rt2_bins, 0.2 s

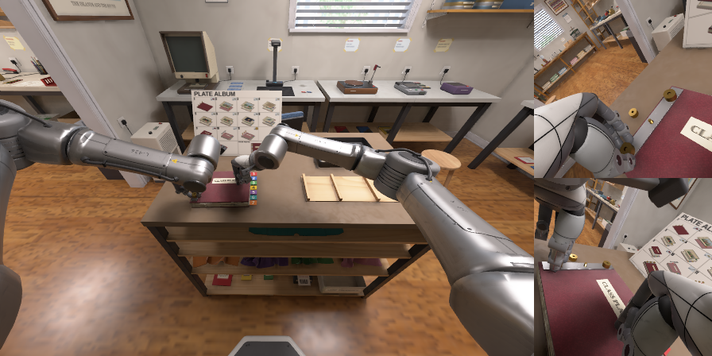R 634 109 43, 0 19 -98, 76 63 12, 0, tips 22 48 87, 18 54 135, 7 47 80, -11 44 72. L 573 260 51, 0 0 -100, -32 -95 0, 14, tips 16 -34 134, 26 -64 136, 7 -65 136, -11 -44 71. Base. Head 0 42. Camera 138 1 516, 74 0 -67, 0 -100 0

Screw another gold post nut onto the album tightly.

0 128 128 128 128 128 128 255 128 128 128 128 128 128 128 128 128 128 128 128 129 127 129 127 127 52 255 128 126 128 127 130 127 128 130 127 128 128 126 128 128 128 128 128
